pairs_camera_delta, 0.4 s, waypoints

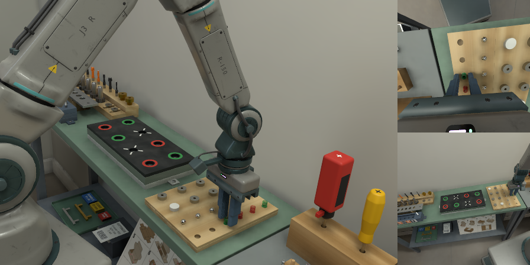R 62 178 863, -6 91 42, -60 -37 71, 21. Base. Camera 552, 6 -91 -42

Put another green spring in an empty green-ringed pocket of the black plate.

position x=+0 y=-6 z=-2 rotation rx=+0.0 ry=+0.0 rz=-0.1 grip=-14 | base forward=+0 left=+0 turn_left=+0.0
